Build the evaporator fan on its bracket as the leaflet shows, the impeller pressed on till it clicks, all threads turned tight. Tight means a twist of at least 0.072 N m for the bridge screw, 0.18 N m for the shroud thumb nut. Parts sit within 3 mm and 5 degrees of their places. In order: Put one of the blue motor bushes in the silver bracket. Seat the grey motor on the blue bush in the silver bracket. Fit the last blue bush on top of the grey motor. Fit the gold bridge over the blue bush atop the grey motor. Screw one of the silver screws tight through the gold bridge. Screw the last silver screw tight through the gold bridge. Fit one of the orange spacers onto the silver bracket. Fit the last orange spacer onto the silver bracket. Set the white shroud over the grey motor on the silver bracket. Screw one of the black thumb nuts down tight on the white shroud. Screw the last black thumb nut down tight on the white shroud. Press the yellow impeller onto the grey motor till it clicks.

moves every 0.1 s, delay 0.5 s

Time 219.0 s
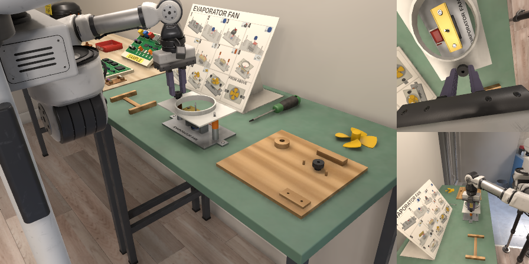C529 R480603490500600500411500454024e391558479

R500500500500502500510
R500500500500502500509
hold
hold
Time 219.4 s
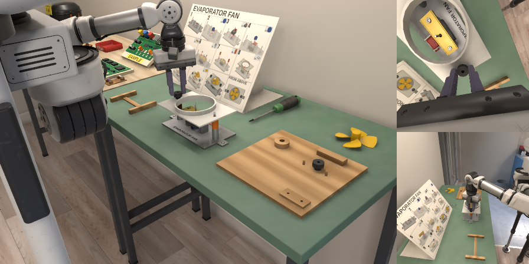C529 R480603490500600500404500471024e392560479

R500498500
R500493500e500489498
R504487497500496500507e502481498
R511481491500488500500
R522482483500479500500
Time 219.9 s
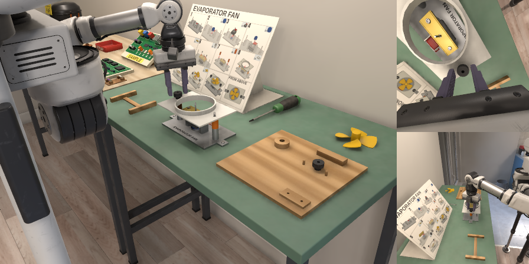C529 R480603490500600499404500473033e392560479

R531489475500470500500
R537498470500464500500
R538503469500461500500
R538506469500460499500
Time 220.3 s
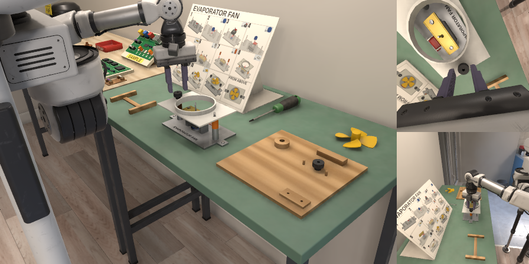C529 R482598488500600500406500466033e393554479

R538507469500460499500e538487510
R539507468499461499500e542495512
R539507469499461500500e545501513
R538507469500461500500e547503511
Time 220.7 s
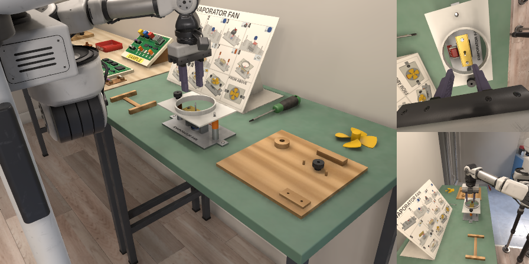C529 R495596476500600500432500427040e405544482

R538507469500461500500e548507510
R538507468500461499500e549505506
R538508468500461499500e549501502
R538507469500460499500e550505500
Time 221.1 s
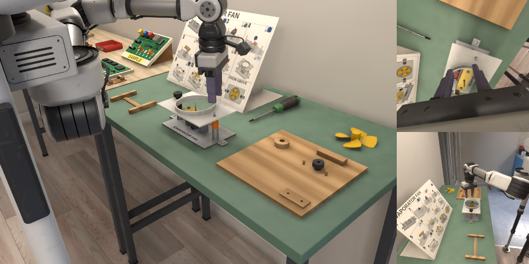C529 R510599463500600500480500402040e422540486

R539507469500460500500e550503497
R539507469499461500500e549496491
R538507468500461500500e549500489
R538507468500461500500e548507489
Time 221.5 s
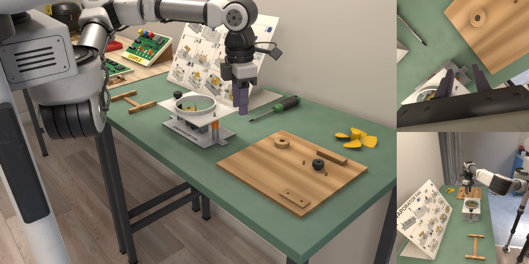C529 R525602449500600500534500406040e443542487

R538508468500461500500e547506486
R538509469500461499500
R537510469500461499500
R533512473500466500500
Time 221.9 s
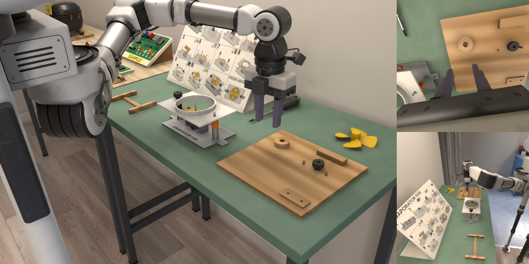C529 R540604436500600500579500438040e463542483

R526514479500474500500
R516512487500483499500
R507506495500492499500
hold
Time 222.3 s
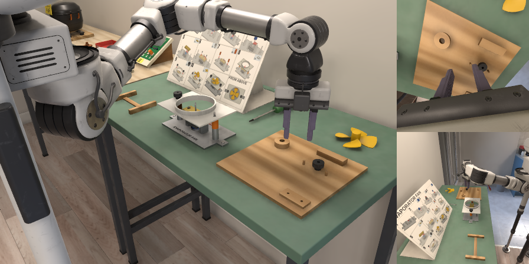C529 R555608422500600500599500488040e482543475

hold
hold
R498507500
R497513499
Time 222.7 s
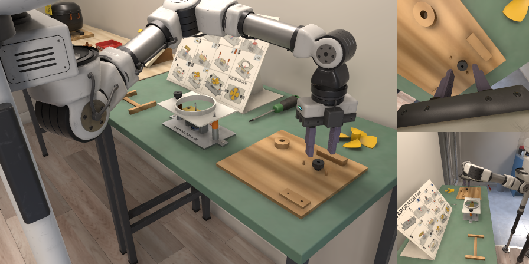C529 R562612416500600500599500515040e490543470

R497517499
R498515500
R499509500
R500503500
hold
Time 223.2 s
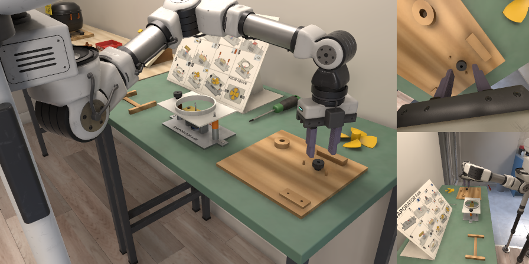C529 R562614416500600500599500515040e490544470

R500500500500500500478
hold
hold
hold
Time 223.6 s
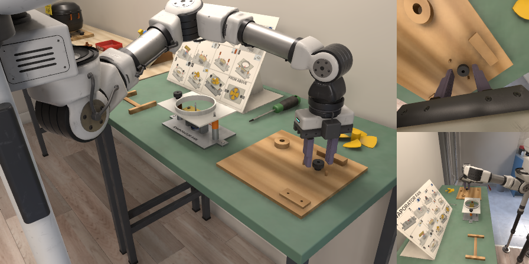C529 R561619416500600500599500515040e491546471

hold
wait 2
R500500500500500500493
hold
hold
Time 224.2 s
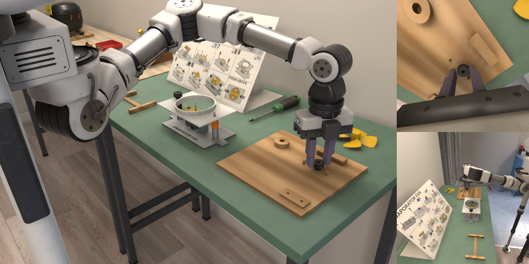C529 R561619416500600500599500515025e490546471

R500495500
R499489501
R493482506500501500500
R484478511500502500500
R472478519500504500500
R463480525500505501500e460500522
R459484529500505501500e456511525
R458486529500505500500e453510522
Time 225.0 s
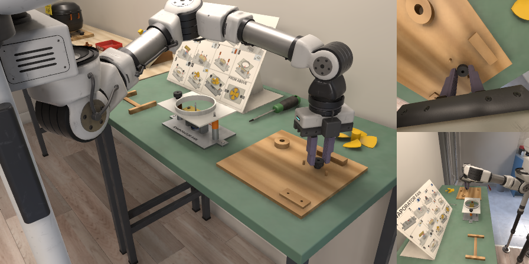C529 R561616416500600500599500515024e489544471

R457487529500506500500
R456487529500506501500
R457488530500506501500
R457489530500505501500
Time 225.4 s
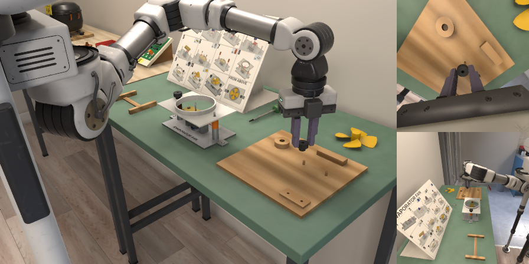C529 R549608425500600500600500509024e474543480

R457489530500505500500
R457489529500506500500e446507502
R459491527500506501500e449509500
R463495525500505501500e455509497
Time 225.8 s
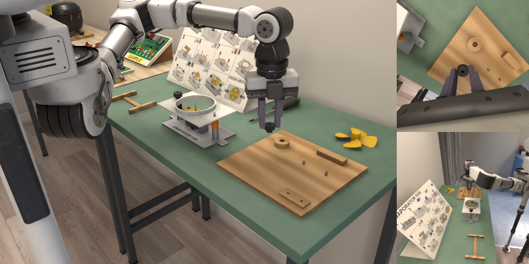C529 R532602438500600500600500501024e453543486

R473502519e465500494
R483507512500502500500e479498494
R492507505
hold
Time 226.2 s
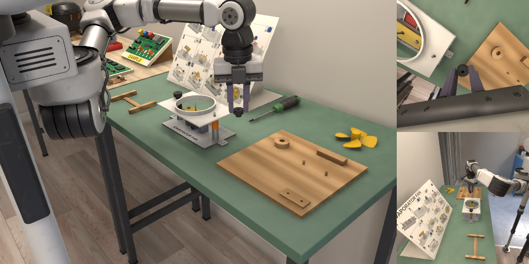C529 R515598450501600500600499493024e431545488

hold
hold
hold
R500502500
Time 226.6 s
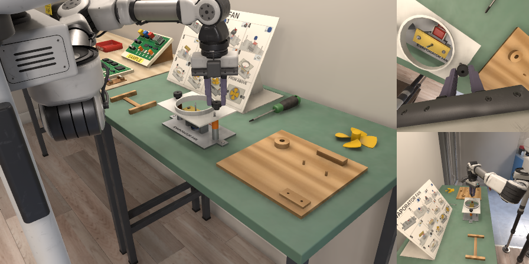C529 R506599458500600499599500489024e420546487

R500504499
R500505499
R500505500
R500505500
R500505500
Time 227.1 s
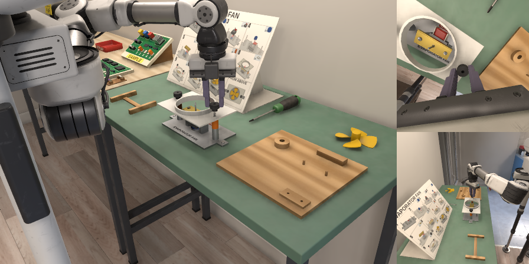C529 R506599458500600500599500489024e420546487

R500505500
hold
R500500500
hold
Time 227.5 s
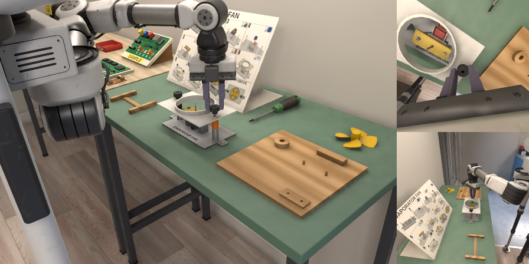C529 R505601458500600499599500489024e420547487

hold
hold
hold
hold
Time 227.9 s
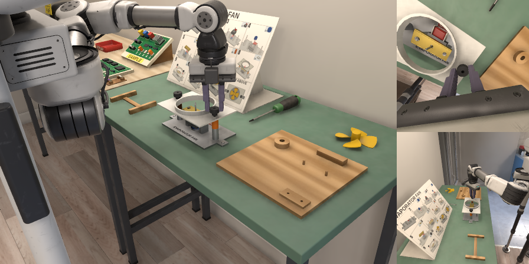C529 R505602458500600499599500489024e420547487

R501500500500523500500
R501500500500546500500
R501500500500558500500
R501500500500559500500
R501500500500560499500e505523505
R501500500500560499500e502514503
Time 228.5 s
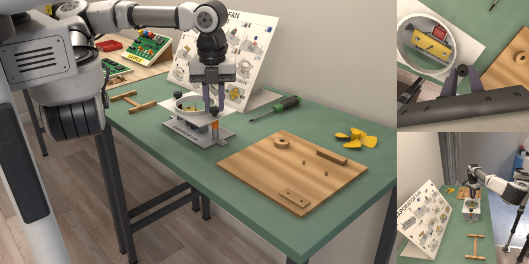C529 R505602458500600500598500479024e420548488

R501500500500560500500e501503501
R501500500500559499500e500501500
R501500500500559499500e499497499
R501500500500560499500
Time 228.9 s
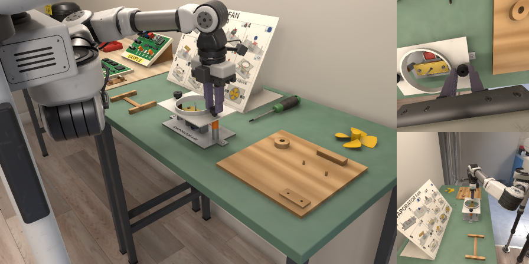C529 R505602458500600500551500414024e422556490

R501500500500560500500e500499500
R501500500500560500500e500498500
R501500499500559499500
R501500499500559499500e500498499
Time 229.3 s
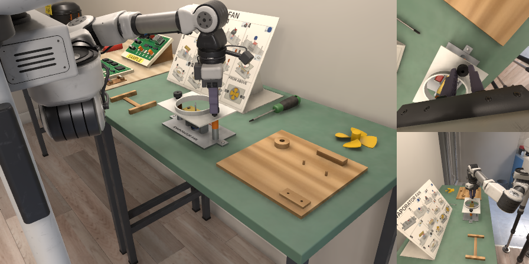C529 R505602458500600500471500404024e422557490

R501500499500559500500
R501500499500560500500e501503501
R501500499500560499500e498500500
R500500499500559499500
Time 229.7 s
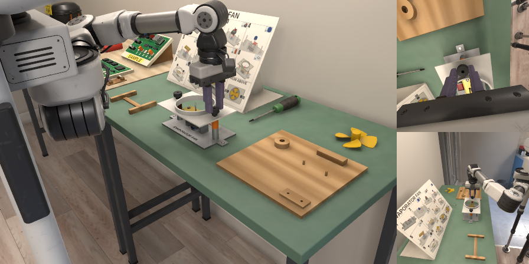C529 R505602458500600500409500458024e422558490

R500500499500559500500e499495499
R500500499500559500510e500497499
R500500499500559500509
R500500499500556500500
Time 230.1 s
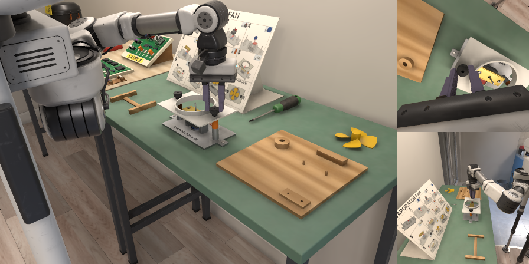C529 R505602458500600500408500539024e422558490

R500500499500537500500
R500500500500515500500
hold
R500500501500496500500
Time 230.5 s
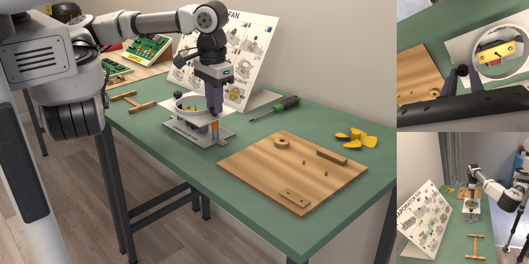C529 R505602458500600500466500594024e422558490

R500500500500477500500
R500500500500455500500
R500500500500443500500
R500500500500441500500
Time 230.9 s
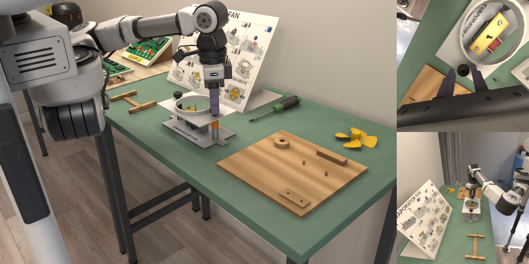C529 R506602458500600500498500600033e423562491

R500500500499441500500e495477494
R500499500499441500500
R500499500500441500500
R500500500500441500500
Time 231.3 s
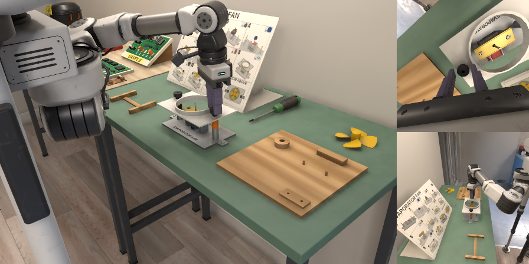C529 R506602458500600500449500586033e422557490

R500500500500441500500
R500499500500441500500e497487496
R500499500500441500500e498494498
R500500500500441499500e499501500
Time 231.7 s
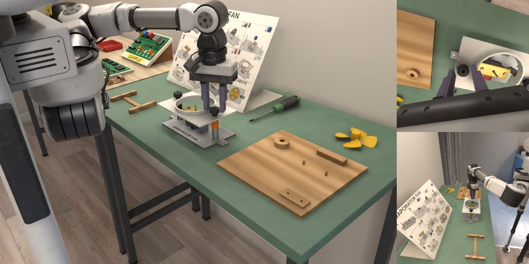C529 R506602458500600500402500521033e420548487

R500500500500441500500e499500500
R500500500500441500500e499502501
R500500500500441500500e499500500
R500500500500441500500e499502501
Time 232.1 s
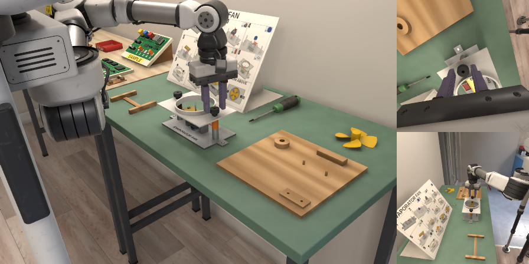C529 R506602458500600500419500442033e420542485

R500500500500441500500e499499500
R500500500500440500500e499502501
R500500500500440500500e499500500
R500500500500441500500e500502501
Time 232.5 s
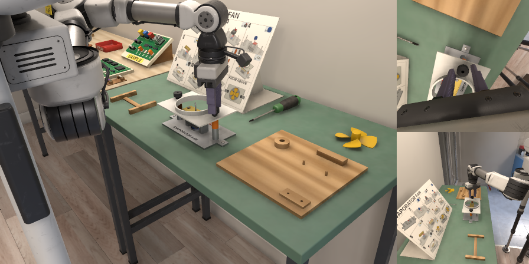C529 R506602458500600500488500401033e419542485

R500500500500441500500e500499500
R500500500500441500482e499495498
R500500500500441500500e499498499
R500499500500445500500
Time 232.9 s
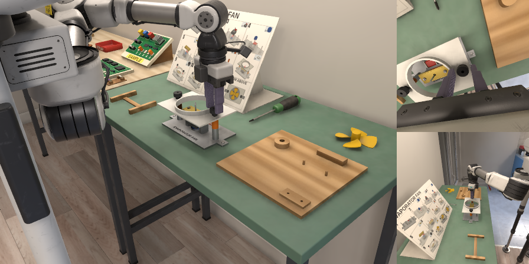C529 R505602458500600500566500425033e419542485

R500499500500464500500
R500500501500485500500e500495498
hold
hold
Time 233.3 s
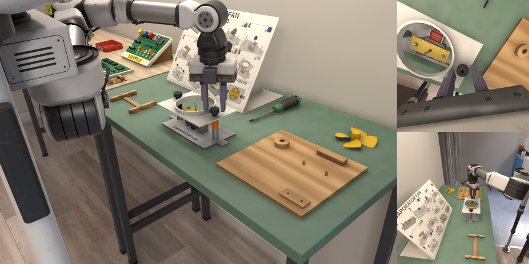C529 R505602458500600500600500498033e419541485

hold
hold
R500500500500523500500
R500500500501546500500
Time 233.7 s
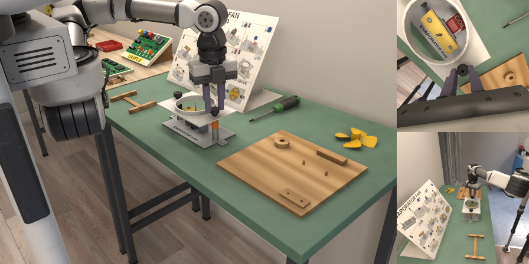C529 R505602458500600499595500530024e419539484

R500500501501559500500e502527510
R500500501500559500500
R501500501500559500500
R501500501500559500500
R501500500500559500500
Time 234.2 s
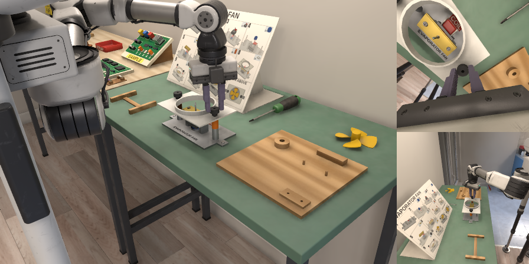C529 R505602458500600500600500500024e419543486

R501500500500559500500
R501500500500560499500e500509502
R501500500500560499500e499505501
R501500500500559500500e501503501
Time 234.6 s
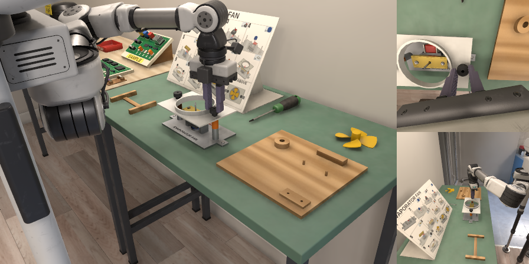C529 R505602458500600500567500426024e421552489

R501500500500559500500e500499500
R501500500500559500500
R501500500500559499500e500498499
R501500500500559499500e500498499
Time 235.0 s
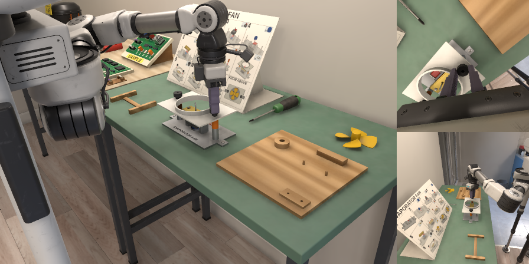C529 R505602458500600500490500400024e422557490

R501500500500559499500e499501500
R501500500500560500500e501496499
R501500500500560500500
R501500500500559499500e498500500
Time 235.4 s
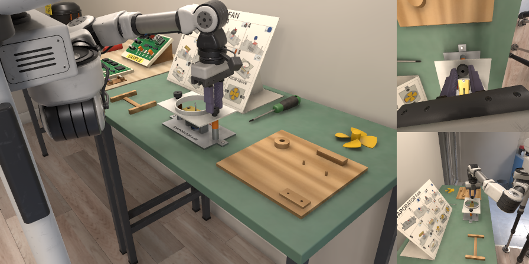C529 R505602458500600500420499440024e422558490

R500500500500559500500e499499500
R500500500500559500500
R500500500500559500510e499499500
R500500500500559500509e499499500
